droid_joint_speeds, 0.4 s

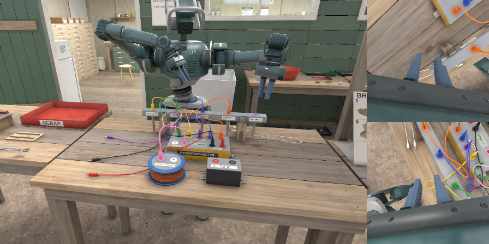R joints 126 27 -101 126 -73 45 23, 317 57 270, 14 55 -83, 97 -25 0, 25. L joints 111 66 -95 84 -77 97 -30, 489 402 258, 11 -14 -98, -76 -65 1, 26. Torso joints 417. Base. Camera 1452 211 539, -91 -14 -40, -15 99 0

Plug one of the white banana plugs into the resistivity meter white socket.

[-0.12, -0.53, -0.20, -0.16, -0.61, -0.37, 0.60, 0.79, 0.00, 0.00, 0.00, 0.00, 0.00, 0.00, 0.00, 0.77, 0.000, 0.000, -0.003, 0.000]
